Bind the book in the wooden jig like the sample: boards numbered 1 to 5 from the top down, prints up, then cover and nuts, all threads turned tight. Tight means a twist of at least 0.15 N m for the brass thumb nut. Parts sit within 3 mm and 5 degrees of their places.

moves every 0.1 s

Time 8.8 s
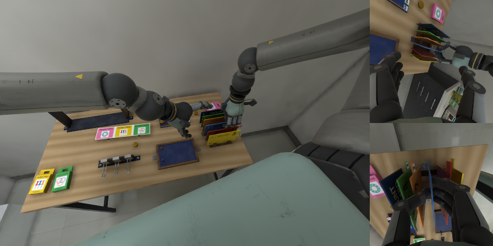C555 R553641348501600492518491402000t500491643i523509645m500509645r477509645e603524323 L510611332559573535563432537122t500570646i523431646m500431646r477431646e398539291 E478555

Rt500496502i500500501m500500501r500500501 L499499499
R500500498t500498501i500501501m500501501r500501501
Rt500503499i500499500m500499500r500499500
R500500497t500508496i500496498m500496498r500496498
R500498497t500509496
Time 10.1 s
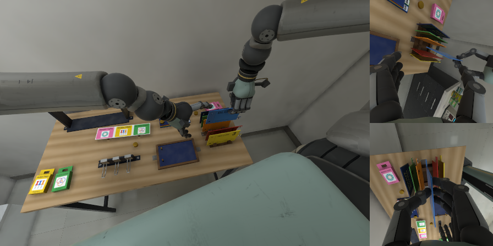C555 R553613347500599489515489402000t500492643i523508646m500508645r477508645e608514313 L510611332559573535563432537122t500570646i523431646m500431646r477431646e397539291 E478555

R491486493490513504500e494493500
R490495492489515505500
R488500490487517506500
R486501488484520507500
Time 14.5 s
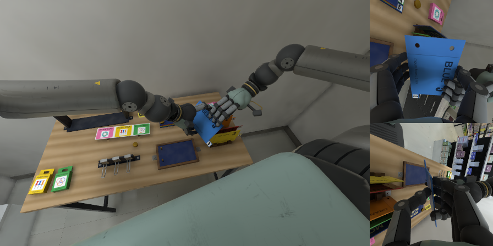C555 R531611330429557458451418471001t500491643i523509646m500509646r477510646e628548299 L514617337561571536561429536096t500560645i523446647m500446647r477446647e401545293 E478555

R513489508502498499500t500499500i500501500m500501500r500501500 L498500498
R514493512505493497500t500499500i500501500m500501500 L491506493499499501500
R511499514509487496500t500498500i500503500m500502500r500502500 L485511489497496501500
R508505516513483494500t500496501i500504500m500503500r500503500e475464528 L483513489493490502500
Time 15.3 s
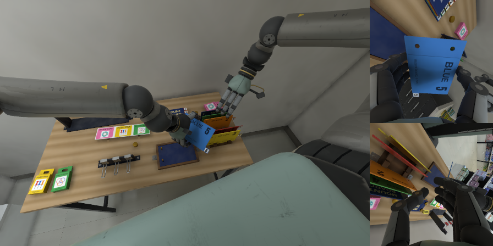C555 R541614344461581457465443426012t500485644i523514646m500514647r477514647e612526315 L504628329540585535548448571096t500560645i523447646m500447646r477446646e404544295 E478555

R508509517517479492500r500501500 L487516488484477507500e526496511
R507509517517479493500 L486516488484477507500e525499510
R507509517517478493500 L486517488484476507500e524502509
R508509515516479493500 L487516488484476507500e522505508
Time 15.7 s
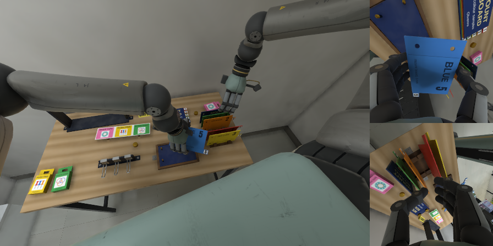C555 R546619353483594469488467406013t500484645i523514647m500515647r477515647e601517320 L497636324520595523523472593096t500560645i523447646m500447646r477446646e415543299 E478555

R508508514515481493500 L487516488484477507500e520506507
R506508513514483494500e486493505 L487515489485479506500
R505509511512485495500e490498504 L488515490487481505500
R505513509510487495500 L490515492489483505500e513499503
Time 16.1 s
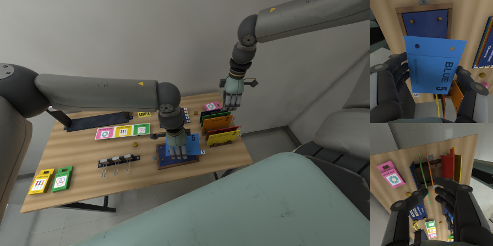C555 R549624359498599485511486402013t500484645i523514647m500515647r477515647e596513322 L492643320506600506494494600096t500560645i523447646m500447646r477446646e421547301 E478555

R504518508509489496500 L491516493490485505500e515497504
R503521504506493498500 L494519495493491503500e508507503
R501519501 L497520497497496501500
R500513498 L498514498
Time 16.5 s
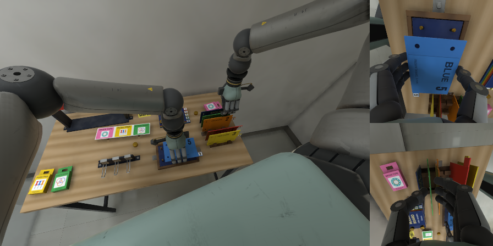C555 R551633361502600492519491402013t500484645i523514647m500515647r477515647e594515325 L489652318502600498482502598096t500560645i523447646m500447646r477446646e425549302 E478555

hold
hold
hold
hold
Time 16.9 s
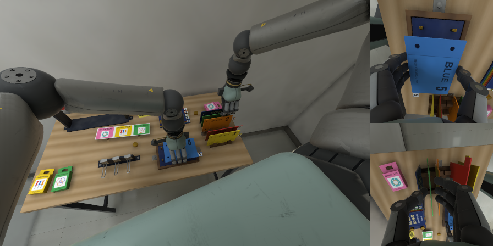C555 R550633361501600492519492402013t500484645i523514647m500515647r477515647e594515325 L489652318502600498482502598096t500560645i523447646m500447646r477446646e425550302 E478555

hold
R499499500
L499499500
Lt500490501i500503500m500504500r500504500
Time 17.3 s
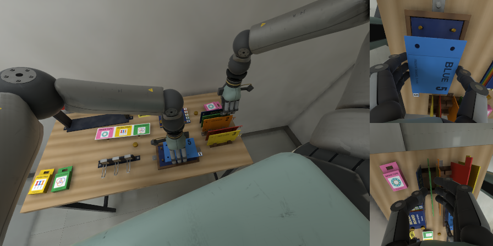C555 R550633361501600492519492402013t500484645i523514647m500515647r477515647e593515325 L489652318502600498482502598096t500560645i523447646m500447646r477446646e425549302 E478555

hold
hold
R500506499t500503500i500497500m500496500r500496500 L492500497501499498500
R500513499t500501500i500499500m500499500r500498500 L484502496501499496500
R500514499t500506498i500497499m500497499r500496499 L482503497501500496500
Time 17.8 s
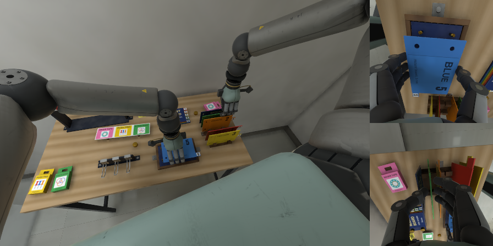C555 R550636361501600492519492402010t500485645i523513647m500513647r477513647e592517326 L486652318505600499481502598096t500559645i523446646m500446646r477446646e420550301 E478555

R500512499t500502500i500498500m500498500r500498500 L485504497501500497500
R500510498t500502499m500498499r500498499 L492506498
R500507498500501500500t500506498i500496499m500496499r500496499 L498508498
R501503499t500499501i500499500m500500501r500499500 L500509499
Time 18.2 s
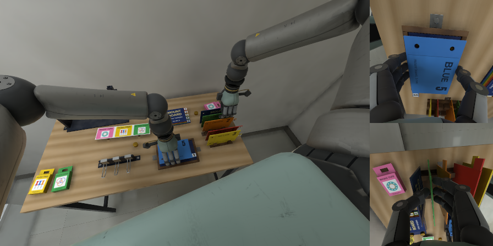C555 R551641362501600492518491402003t500489643i523510646m500510646r477510646e592519328 L483655318507600500481502598096t500559645i523446646m500446646r477446646e415552299 E478555

Rt500502500i500499500m500499500r500498500 L500508499501500500500
Rt500505498i500497499m500497499r500497499 L500504499
Rt500504499i500498499
Rt500502499
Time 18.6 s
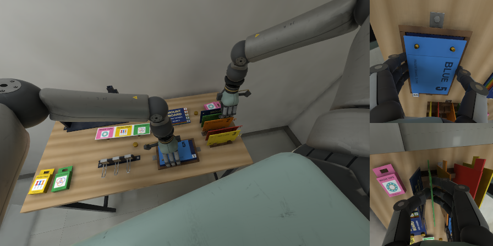C555 R551641362501600492518491402000t500491643i523509646m500509646r477509646e592519328 L483658318507600501481501598096t500559645i523446646m500446646r477446646e415554299 E478555

Rt500500501i500499500m500499500r500499500
Rt500499500i500500501
Rm500500501r500500501
Rt500502499i500498499m500499499r500498499 L499500499t500496501i500502501m500502501r500502501
R500500498t500506498i500496498m500496498r500496498 Lt500501500i500500501m500500501r500500501
Rt500509497i500495498m500495498r500494498 Li500499500m500499500r500499500
R500499497t500508496r500495498
